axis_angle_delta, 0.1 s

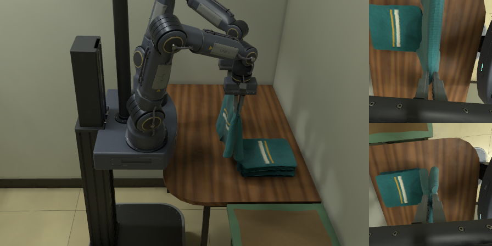R 392 -148 333, 0 4 -100, -100 0 0, 6. L 392 28 332, -1 -2 -100, -100 1 1, 6. Base. Camera 127 -1444 1163, 5 82 -57, 100 -4 3

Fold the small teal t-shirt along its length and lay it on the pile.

right position: -0.2 0.3 0.1; rotation: -0.93 -0.17 0.32 0.2; gripper: 0.6
left position: -0.2 0.3 0.1; rotation: -0.94 -0.19 0.30 0.2; gripper: 0.6
base: 0.0 0.1 0.0
